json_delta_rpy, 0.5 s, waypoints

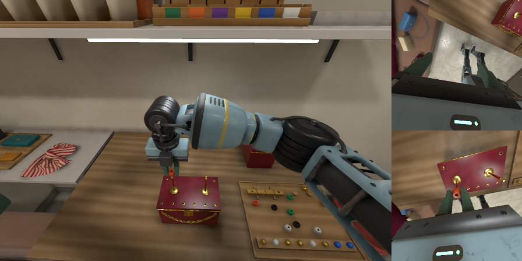R 470 27 1011, 0 0 -100, -15 -99 0, 21. L 289 301 1205, 0 0 -100, 0 -100 0, 110. Base. Head -7 37. Camera 153 -10 1409, 79 -10 -60, -12 -99 0

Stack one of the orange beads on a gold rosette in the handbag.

{"right": {"position": {"x": -1.2, "y": 0.2, "z": -31.1}, "rotation": {"roll": 0.1, "pitch": 0.4, "yaw": -0.8}, "grip": 0.00}, "left": {"position": {"x": 0.0, "y": -0.1, "z": 0.1}, "rotation": {"roll": 0.0, "pitch": 0.0, "yaw": 0.1}}, "base": {"forward": -0.6, "left": 0.3, "turn_left": 0.0}, "head": {"pan": -0.1, "tilt": 0.0}}
